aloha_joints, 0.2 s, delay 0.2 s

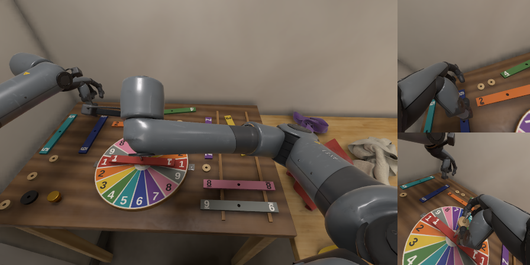R joints 58 29 -56 122 34 -96 94, 499 91 155, -3 30 -95, 100 -5 -4, 11, tips 17 27 107, 26 65 109, 6 44 66, -13 42 59. L joints 67 59 -61 79 78 -53 37, 739 232 121, -5 -26 -97, -100 5 3, 24, tips 17 -18 108, 26 -74 109, 6 -43 75, -13 -41 67. Torso joints 629. Base. Camera 128 -18 524, 67 -15 -73, -22 -98 0
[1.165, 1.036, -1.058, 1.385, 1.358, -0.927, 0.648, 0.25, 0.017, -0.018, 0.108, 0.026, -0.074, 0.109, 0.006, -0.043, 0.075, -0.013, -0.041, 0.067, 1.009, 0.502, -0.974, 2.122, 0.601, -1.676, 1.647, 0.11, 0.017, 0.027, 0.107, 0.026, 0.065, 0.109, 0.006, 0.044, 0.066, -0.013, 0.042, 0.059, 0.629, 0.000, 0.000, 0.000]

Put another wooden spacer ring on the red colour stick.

[1.165, 1.038, -1.057, 1.387, 1.358, -0.929, 0.649, 0.25, 0.017, -0.018, 0.108, 0.026, -0.074, 0.109, 0.006, -0.043, 0.075, -0.013, -0.041, 0.067, 0.896, 0.527, -1.138, 2.068, 0.435, -1.509, 1.685, 0.00, 0.018, 0.031, 0.107, 0.026, 0.062, 0.107, 0.006, 0.044, 0.067, -0.014, 0.042, 0.058, 0.628, 0.000, 0.000, 0.000]
